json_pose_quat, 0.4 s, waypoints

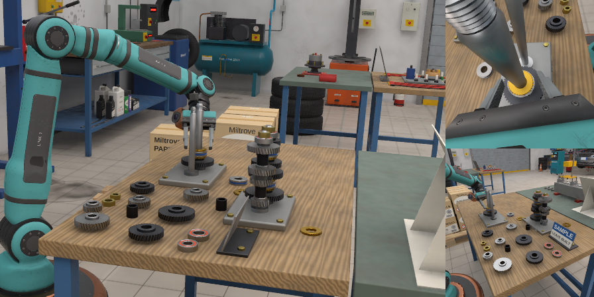R 508 297 98, 18 -69 -70, -97 -26 0, 68. Base. Camera 983 -1557 536, -20 95 -23, 97 22 5
{"arm": {"position": [0.508, 0.297, 0.098], "rotation": [0.235, 0.733, -0.561, 0.305], "gripper": 0.068}, "base": [0.000, 0.000, 0.000]}

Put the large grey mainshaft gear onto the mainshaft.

{"arm": {"position": [0.478, 0.322, 0.102], "rotation": [0.235, 0.734, -0.560, 0.305]}}
